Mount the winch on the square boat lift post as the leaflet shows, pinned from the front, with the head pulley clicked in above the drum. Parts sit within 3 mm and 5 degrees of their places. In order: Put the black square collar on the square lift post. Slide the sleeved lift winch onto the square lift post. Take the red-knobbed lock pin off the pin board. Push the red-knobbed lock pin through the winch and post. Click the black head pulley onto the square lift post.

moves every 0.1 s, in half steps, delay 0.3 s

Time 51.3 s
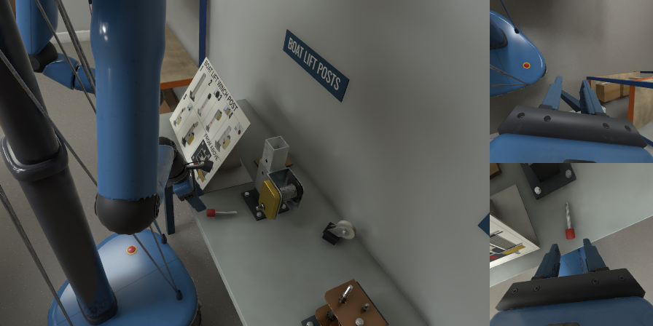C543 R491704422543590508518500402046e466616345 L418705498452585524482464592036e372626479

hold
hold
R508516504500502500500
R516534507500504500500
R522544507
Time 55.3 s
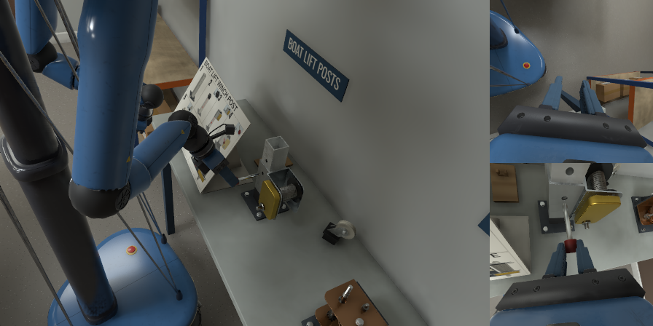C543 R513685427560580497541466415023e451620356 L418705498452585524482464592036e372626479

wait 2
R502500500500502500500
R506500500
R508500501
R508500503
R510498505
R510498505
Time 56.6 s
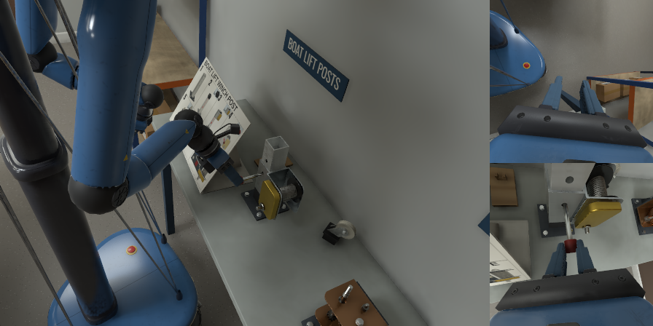C543 R516685429560580497540466415023e449621359 L418705498452585524482464592036e372626479

R508500503
hold
hold
R514500505
R527500512
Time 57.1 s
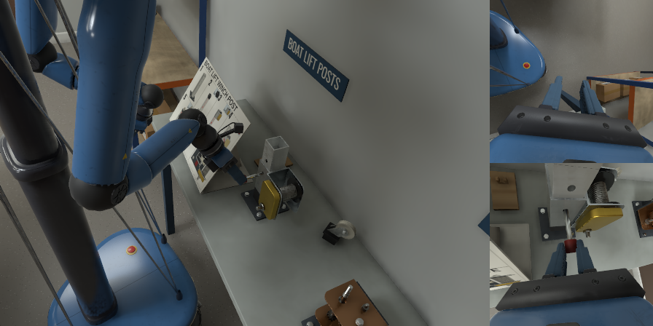C543 R519685430560580497540466415023e449622361 L418705498452585524482464592036e372626479

R533500516
R535500516
R537500516
R535500514
R527500512
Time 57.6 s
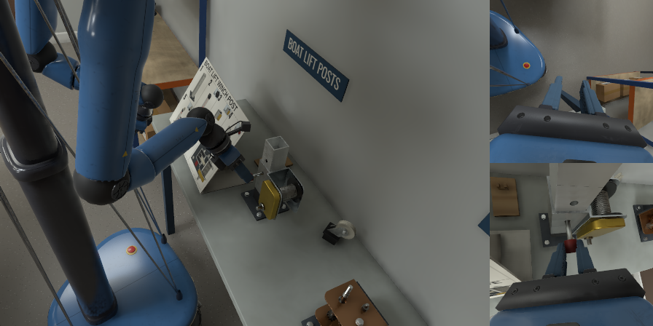C543 R524685432560580497540466415023e448624366 L418705498452585524482464592036e372626479

R520500507500500500513
R510500503
hold
R502500500
hold
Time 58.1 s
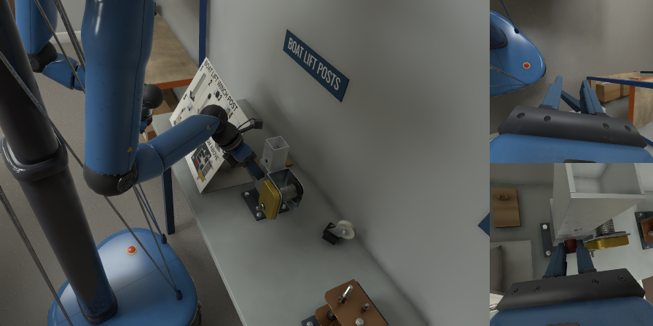C543 R532685436560580497540466415023e450626374 L418705498452585524482464592036e372626479

hold
hold
hold
R488482501
R474464500500500500521
R466446500502502500500
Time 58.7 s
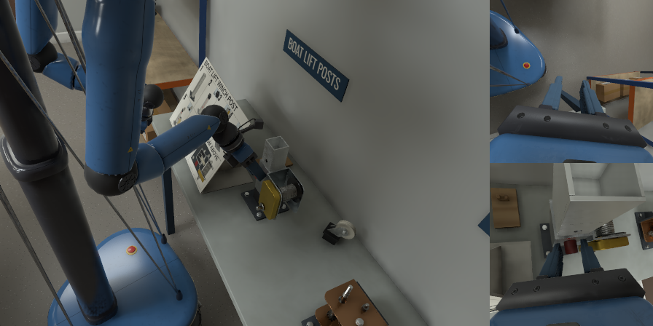C543 R532685436560580497540466415036e450627374 L418705498452585524482464592036e372626479

R464432496504504502500
R481412481510508505500
R502398466517512509500
R525396457521520509500
R545404457524530507500
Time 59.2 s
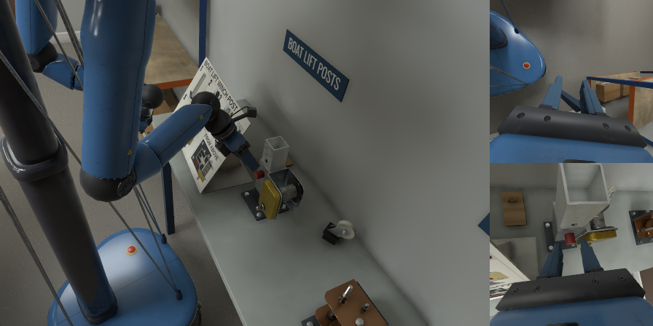C543 R525673436560580497539468414036e450625368 L418705498452585524482464592036e372626479

R573428458524542504500
R597460460518550499500
R606502465510550499500
R606538471502546498500
R600562478500538500500
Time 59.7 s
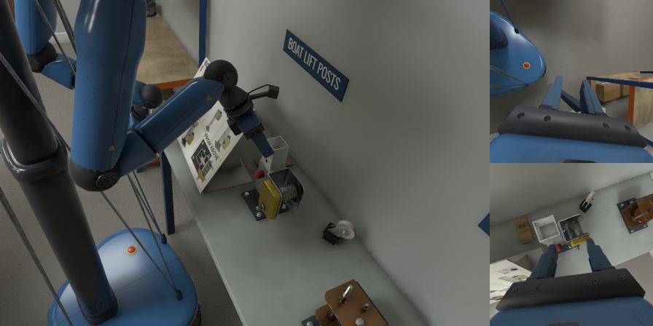C543 R534648425554584501518489402057e444626378 L418705498452585524482464592036e372626479

R591574484500534504500
R587580483504536506500
R585584485508540506500
R581588489510542507500
R577588493512542507500
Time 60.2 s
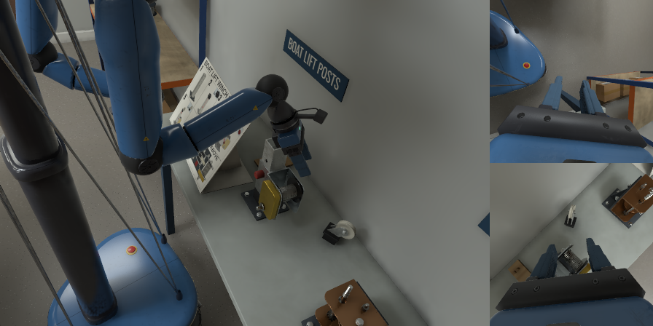C543 R562659418550585483478493403057e463630394 L418705498452585524482464592036e372626479

R563580494510536505500
R547568493508526503500
R529550492504514502500
R514532493502504500500
R504514496
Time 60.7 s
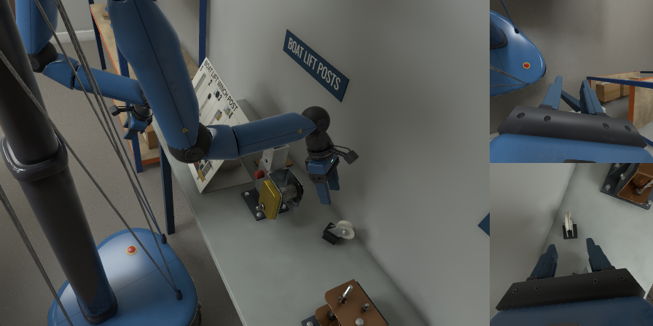C543 R583682415536590474444498417057e486627402 L418705498452585524482464592036e372626479

R500504498
hold
hold
hold
R506518496
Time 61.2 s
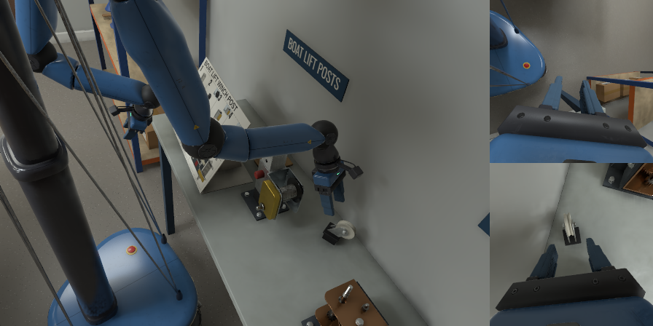C543 R587690413534591474439500421057e492626404 L418705498452585524482464592036e372626479

R514538493
R521550489
R523554485500498500500
R521556483
R519554485
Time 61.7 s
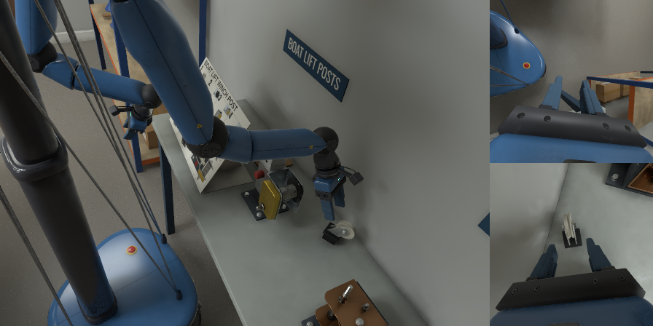C543 R589696412533591474439500421057e494625404 L418705498452585524482464592036e372626479

R515542489
R510528493
R506512496
hold
hold
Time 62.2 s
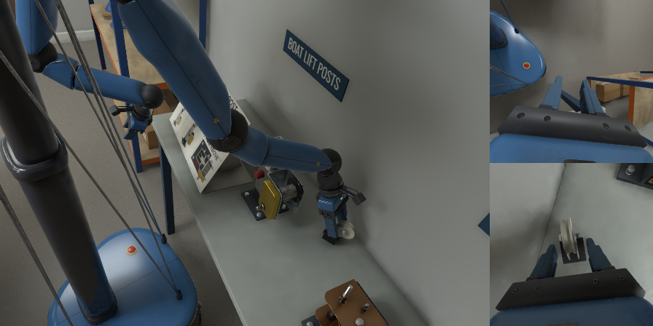C543 R594710408533591474440499420057e505621405 L418705498452585524482464592036e372626479

R498500500500500500460
R500500500500500500460
R500502500500500500460
hold
R500500500500500500460
R500498500500500500472
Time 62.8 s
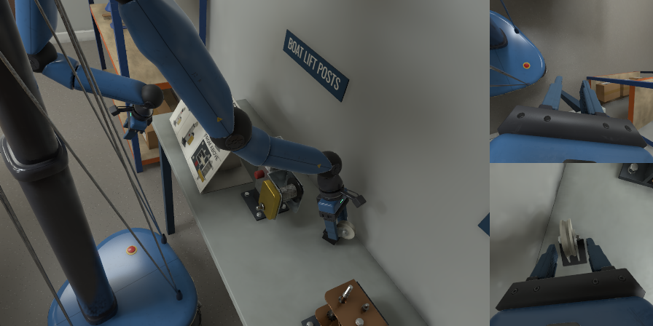C543 R595711408534591474440500420057e507620405 L418705498452585524482464592036e372626479

hold
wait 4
R500478500
R500454498
R501438492500504500500
R505426482500506500500
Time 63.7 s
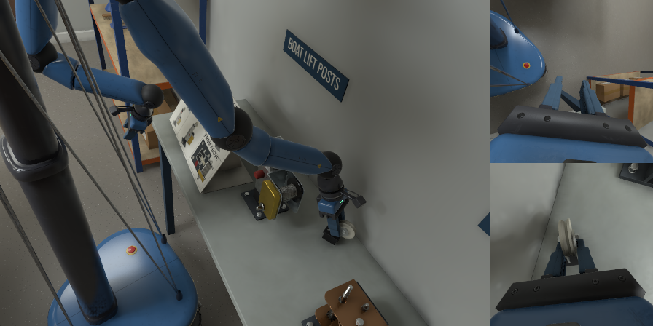C543 R595711408533591474440500420025e507619405 L418705498452585524482464592036e372626479

R512424463500512500500
R518428445500518500500
R520430439500518500500
R516434441500516500500
R511446455498514500500
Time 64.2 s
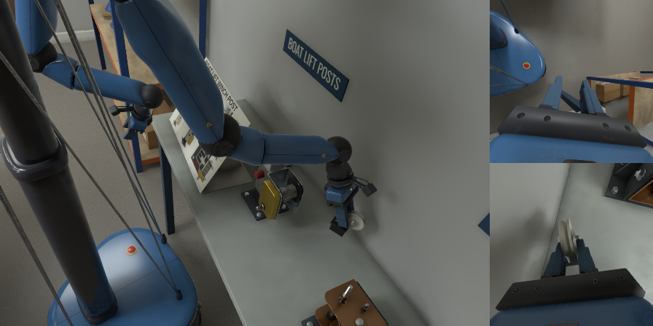C543 R596694403532591473436500423025e501623403 L418705498452585524482464592036e372626479

R506460470498510500500
R503478484
hold
hold
hold
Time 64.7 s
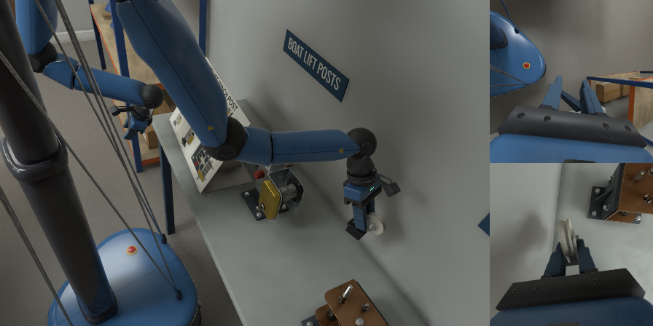C543 R600678390528591469426500433025e504622399 L418705498452585524482464592036e372626479

B498501499
B493505496
B485511491
B477517486
B470522482
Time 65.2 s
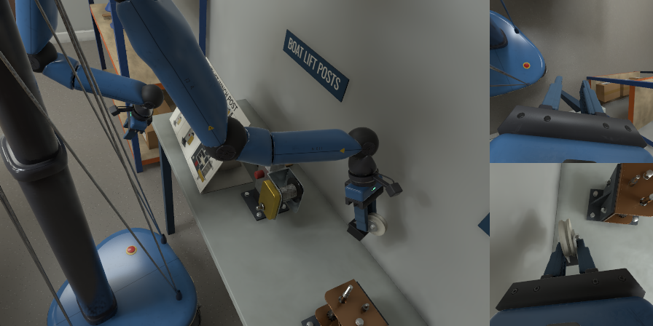C543 R600678389528591468425500433025e504622399 L418705498452585524482464592036e372626479

R488490500 B464526479
B460530477
B459531476
B459532474
B459531475
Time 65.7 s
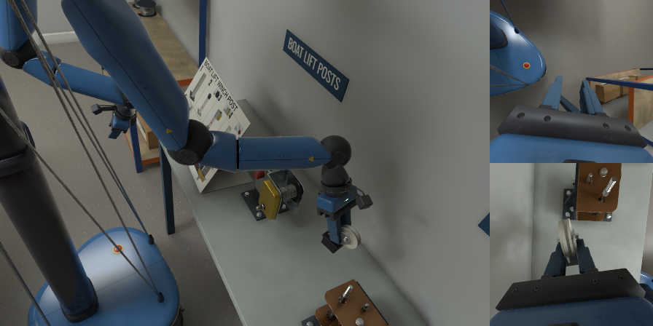C543 R577678377526591467421500438025e485622394 L403705498454585527488464593036e358626482

B461529476
B465526479
B470522482
B476517486
B484512490
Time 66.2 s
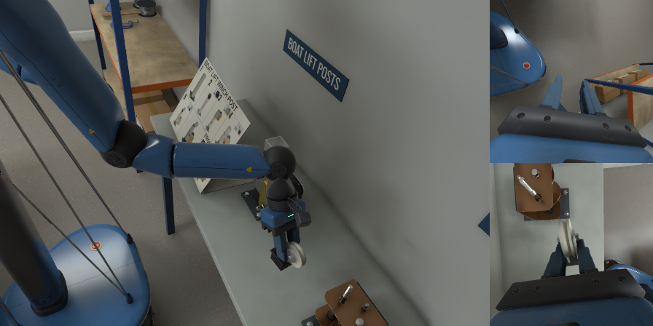C543 R543677363523591464416500446025e453622389 L382705500457585531497464593036e335626488

B492506495
hold
hold
hold
hold
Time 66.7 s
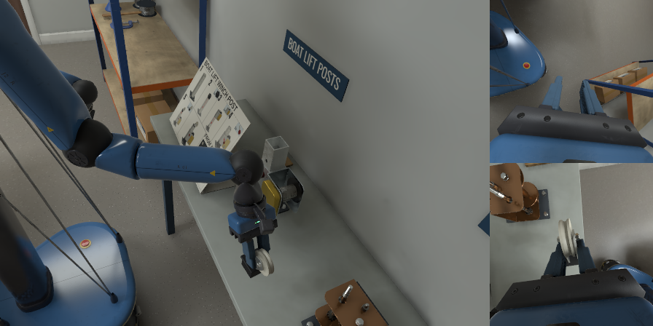C543 R528677358522591463414500449025e437622387 L372705501458585533501464593036e324626492

hold
hold
hold
hold
hold
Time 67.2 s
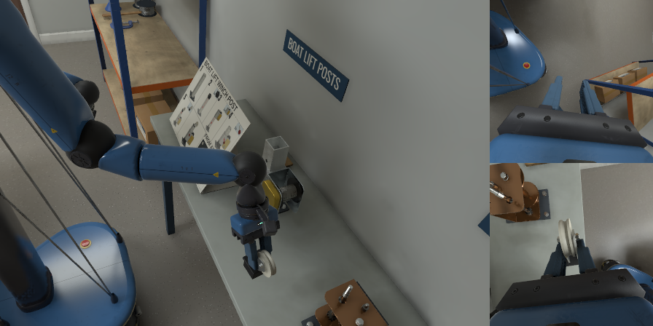C543 R529677358521591463414500449025e437622387 L373705501458585533501464593036e324626492

R503498504
R503484520500502500500
R506470540
R511454563500504500500
R516442583500506500500
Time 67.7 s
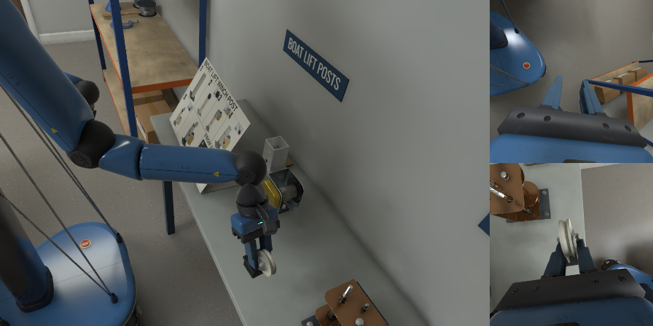C543 R529677359521591463414500450025e437622387 L373705501458585533501464593036e324626492

R521436594500506500500
R519436596500508500500
R519434596500508500500
R517434597500506500500
R517434597500506500500
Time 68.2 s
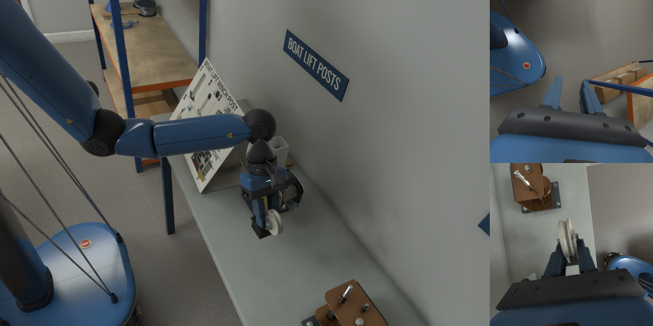C543 R533663380520591462411500454025e442619393 L373705501458585533501464593036e324626492

R518436598500506500500
R516440601
R516442603500502500500
R517448605
R515458607502498500500
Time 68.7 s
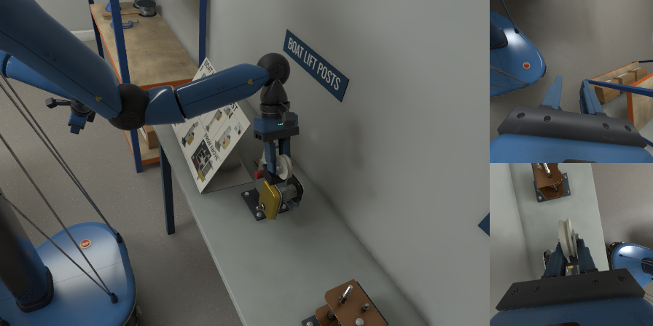C543 R538645407517590461409500459025e453611406 L373705501458585533501464593036e324626492

R512484597502496500500
R509508578502496500500
R504524544
R502530514
R500528500
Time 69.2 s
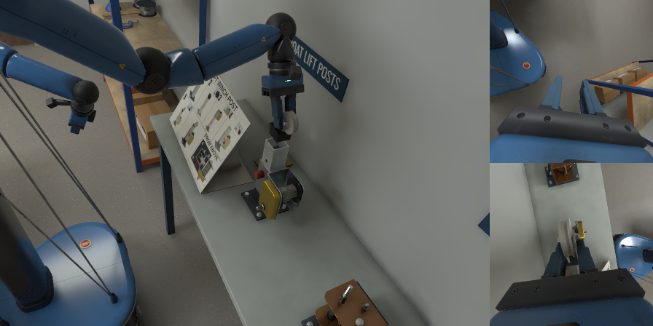C543 R542636435517590461409500458025e461597421 L373705501458585533501464593036e324626492

R500520498
hold
R500500500
hold
hold
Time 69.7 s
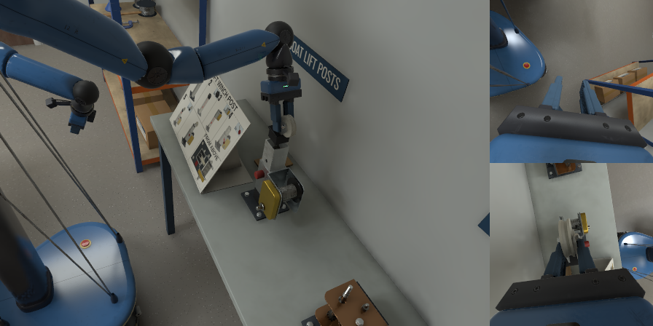C543 R543643438518591462409500458025e462595424 L373705501458585533501464593036e324626492

hold
hold
hold
hold
hold
R498498500
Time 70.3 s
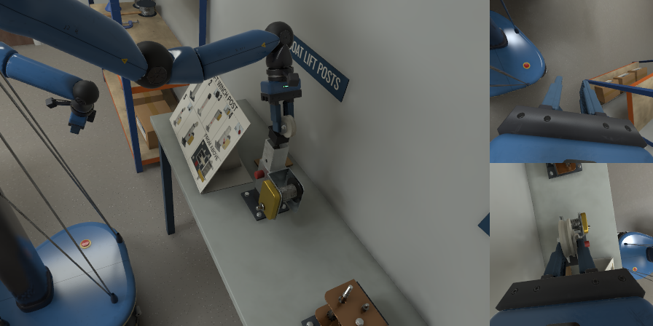C543 R543643438518591462409500458025e462595424 L373705501458585533501464593036e324626492

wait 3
R498500498500498500500
R498504498
R498508498
R498510498
R498510498
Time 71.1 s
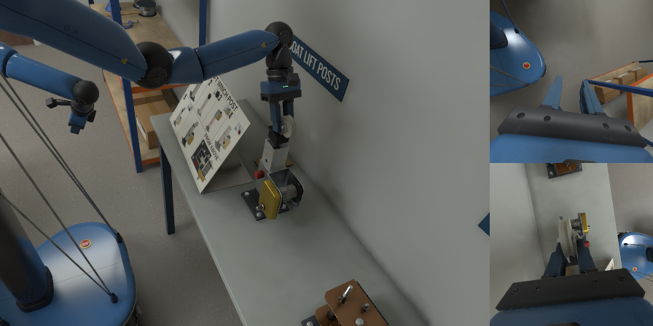C543 R543643438518591462410500457025e461596424 L373705501458585533501464593036e324626492

R500510500
R500510500
R500508500
R498510500
R498510500
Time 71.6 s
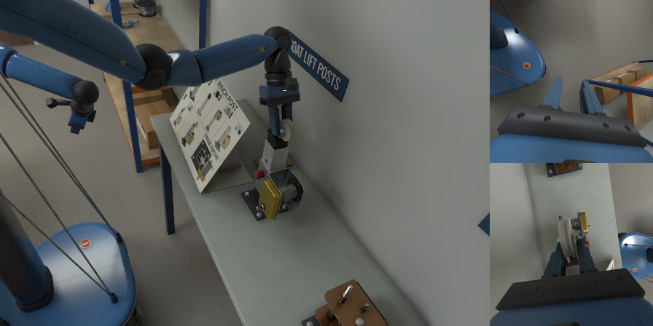C543 R543646438518591462410500457025e461596423 L373705501458585533501464593036e324626492

R498510500
R498506500
hold
hold
R498500500
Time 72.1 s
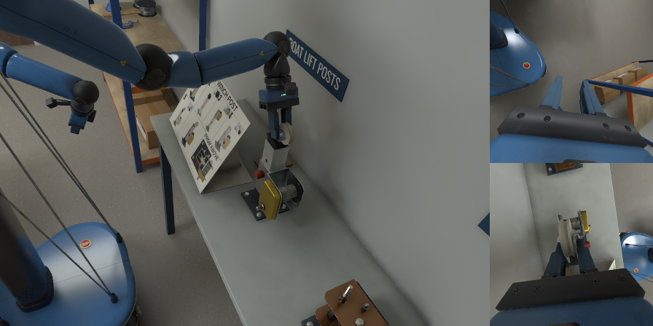C543 R543649438518591462410500457025e461597423 L373705501458585533501464593036e324626492

R498504500
R498508500
R498508498
R498508498
R498508498
R500508500
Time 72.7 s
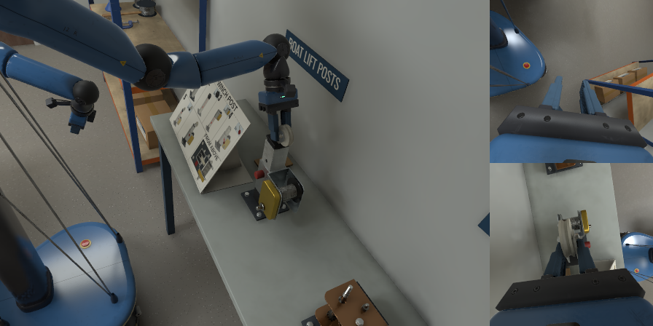C543 R543651438518591462410500457025e461597423 L373705501458585533501464593036e324626492

R498508500
R498510500
R498514498
R498518498
R498522498
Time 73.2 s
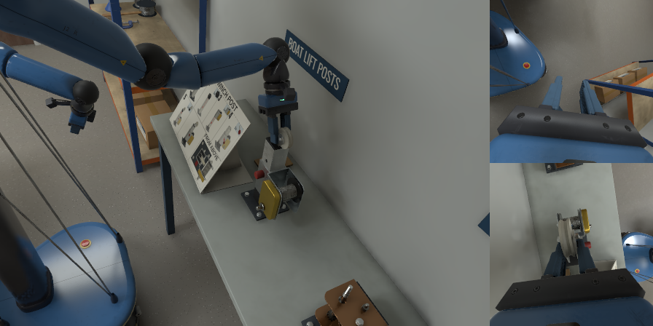C543 R543653438519591462410500457025e461596423 L373705501458585533501464593036e324626492

R498528498
R498532498
R498534498503500504500
R498538498
R498544498
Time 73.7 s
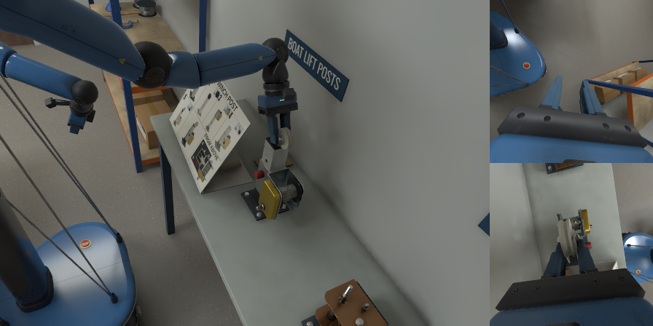C543 R543653438519590461410501457025e462596424 L372705501458585533501464593036e324626492

R496548499
R508506501500500502500
hold
hold
hold
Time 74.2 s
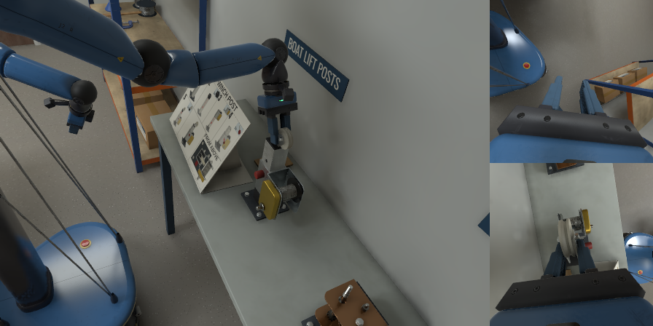C543 R543653438521590462410503457026e462595424 L372705501458585533501464593036e324626492

hold
hold
R508500503
R508494503
R508490503
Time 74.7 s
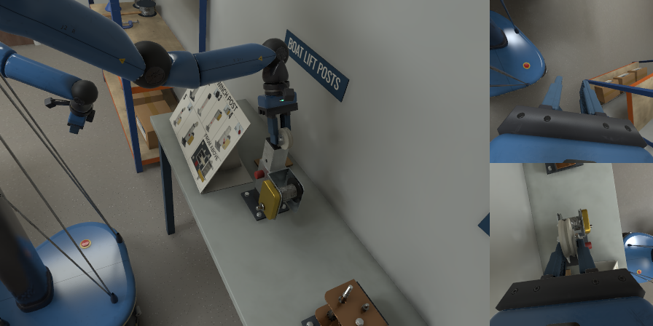C543 R543653438519590461409501458026e462596424 L372705501458585533501464593036e324626492

R508488503
hold
hold
hold
R508494503500500498528
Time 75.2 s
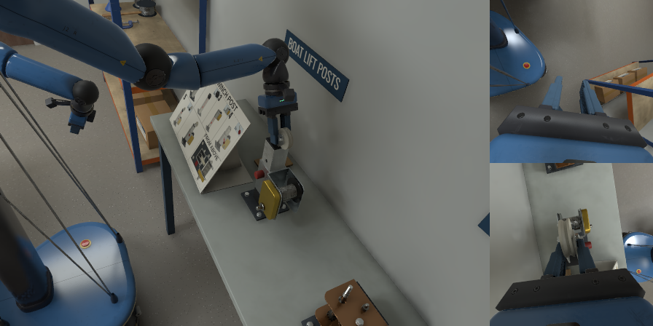C543 R543653438519590462409501458026e461596423 L373705501458585533501464593036e324626492

R508498503
R508500503
hold
R502500500
R500494500
R495476505
R492458513
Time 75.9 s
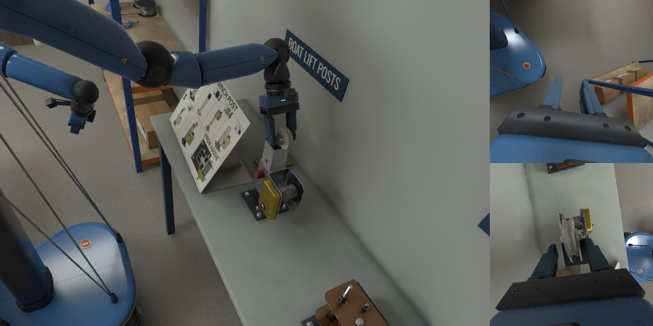C543 R544653439520590462409502458054e462595424 L373705501458585533501464593036e324626492

R489444522
R486436528
R484432530
R484432530
R484432530
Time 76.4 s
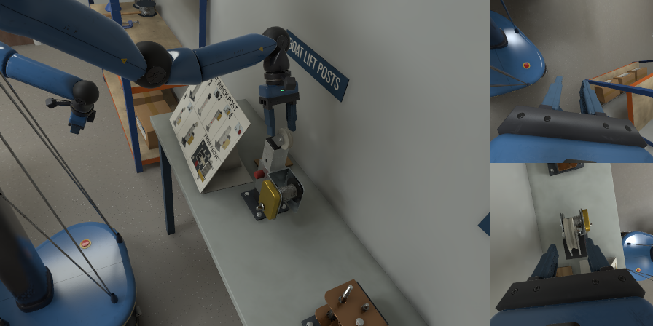C543 R543645441520590462409502458054e461596425 L373705501458585533501464593036e324626492

R485436526
R489450522
R492466515
R495482507
L500500500
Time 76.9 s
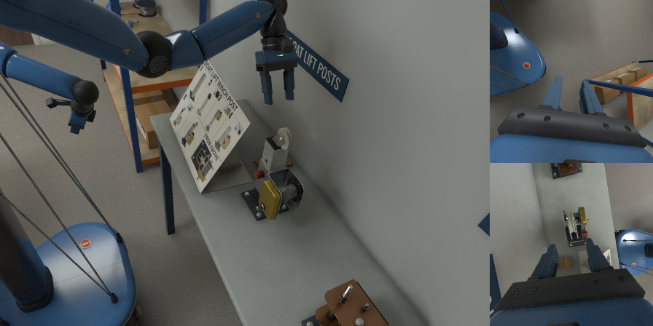C543 R538626450520590462410502457054e461592430 L373705501458585533501464593036e324626492

hold
hold
hold
hold
R500500500
R502500500
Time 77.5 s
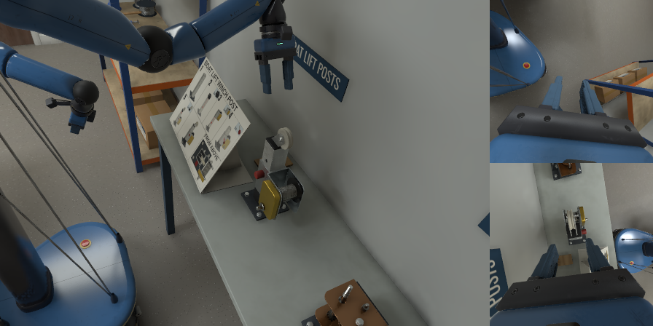C543 R537622452520590462409502458054e461591432 L373705501458585533501464593036e324626492

hold
hold
hold
hold
hold
hold
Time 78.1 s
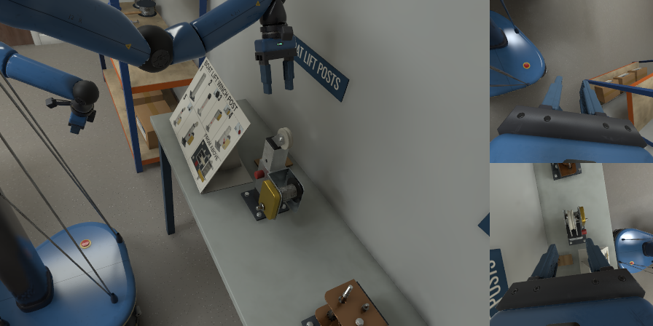C543 R537622452520590462409502458054e461590432 L373705501458585533501464593036e324626492

hold
hold
hold
hold
hold
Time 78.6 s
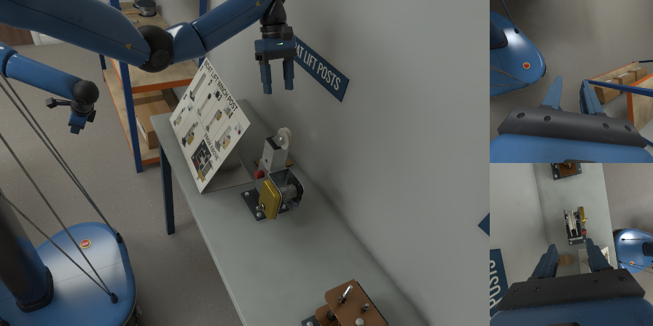C543 R537622452520590462409502458054e461590432 L373705501458585533501464593036e324626492

done
